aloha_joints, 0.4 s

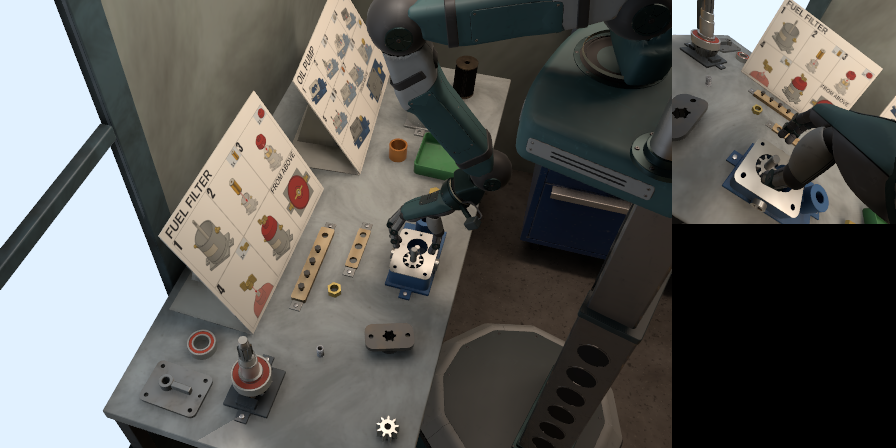R joints -29 92 125 -75 17, 295 159 107, -4 18 -98, 96 27 1, 56, tips 15 12 124, 23 82 126, 6 82 125. Torso joints 980. Camera -69 938 1207, 37 -52 -77, -83 -56 -2
[-0.510, 1.604, 2.173, -1.314, 0.295, 0.58, 0.015, 0.012, 0.124, 0.023, 0.082, 0.126, 0.006, 0.082, 0.125, 0.980]

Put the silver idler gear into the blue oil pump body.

[-0.681, 1.672, 2.107, -1.468, 0.211, 0.56, 0.015, 0.012, 0.124, 0.023, 0.081, 0.126, 0.006, 0.081, 0.125, 0.980]
